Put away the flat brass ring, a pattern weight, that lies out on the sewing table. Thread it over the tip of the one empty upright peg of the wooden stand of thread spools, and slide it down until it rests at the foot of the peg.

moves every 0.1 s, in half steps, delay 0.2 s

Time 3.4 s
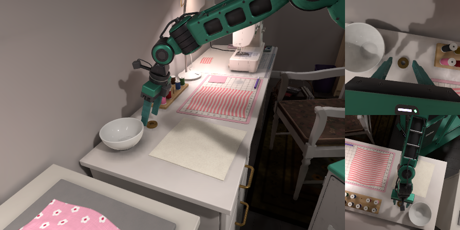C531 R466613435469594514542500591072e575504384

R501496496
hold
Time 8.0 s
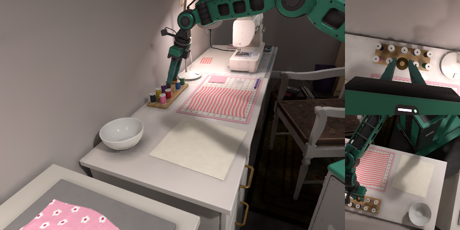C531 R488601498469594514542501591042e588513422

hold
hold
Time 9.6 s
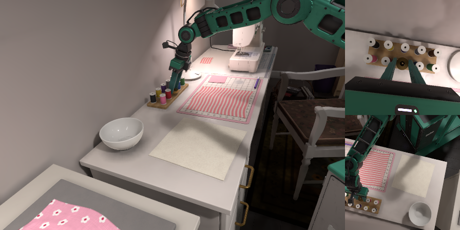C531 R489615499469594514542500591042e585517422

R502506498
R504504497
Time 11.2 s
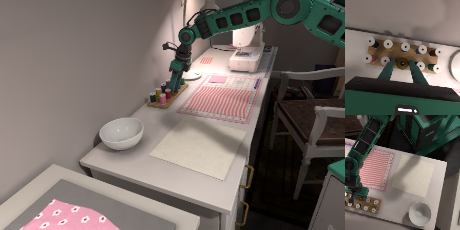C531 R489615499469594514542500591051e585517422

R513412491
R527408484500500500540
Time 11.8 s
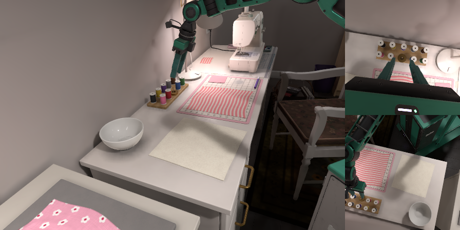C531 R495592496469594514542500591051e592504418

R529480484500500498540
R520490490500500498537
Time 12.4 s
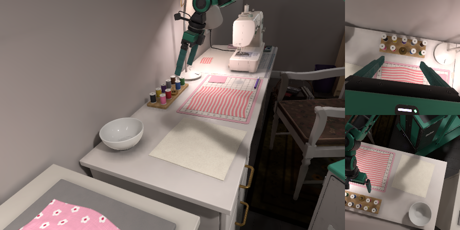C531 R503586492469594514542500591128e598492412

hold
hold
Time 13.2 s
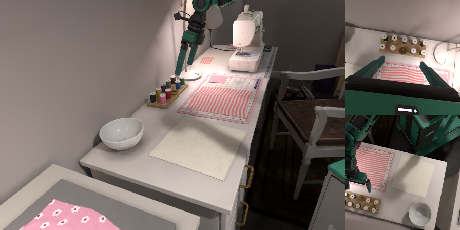C531 R503586492469594514542500591128e598492412

hold
hold
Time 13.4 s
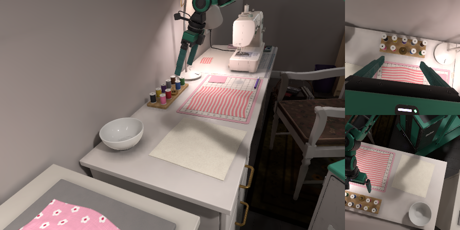C531 R503586492469594514542500591128e598492412

hold
hold
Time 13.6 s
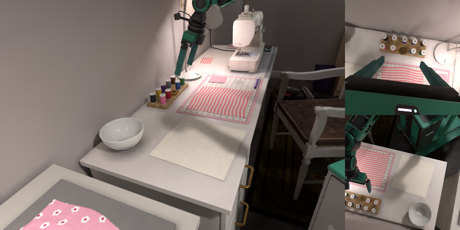C531 R503586492469594514542500591128e598492412

hold
hold
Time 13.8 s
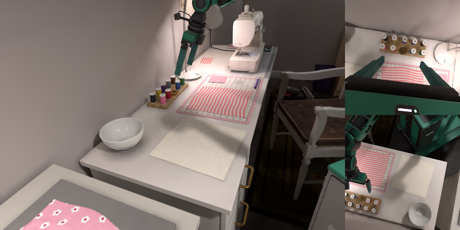C531 R503586492469594514542500591128e598492412

done
